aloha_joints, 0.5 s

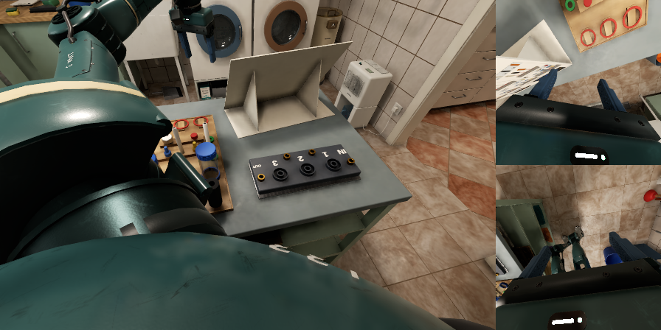R joints 0 122 12 124 -58 81 -122, 327 -336 294, 1 -1 -100, -38 -92 1, 110. L joints 101 79 -85 56 -97 98 4, 408 672 251, 10 5 -99, -45 89 0, 77. Torso joints 435. Base. Head 50 49. Camera 80 59 519, 42 50 -76, 76 -65 0
[1.763, 1.373, -1.486, 0.979, -1.699, 1.712, 0.063, 0.70, -0.004, 2.128, 0.209, 2.163, -1.014, 1.416, -2.138, 1.00, 0.435, 0.000, 0.000, 0.000, 0.865, 0.859]

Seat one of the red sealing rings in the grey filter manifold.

[1.472, 1.431, -1.576, 0.980, -1.525, 1.466, 0.005, 0.67, -0.005, 2.128, 0.210, 2.163, -1.015, 1.416, -2.137, 1.00, 0.435, 0.000, 0.000, 0.000, 0.863, 0.859]
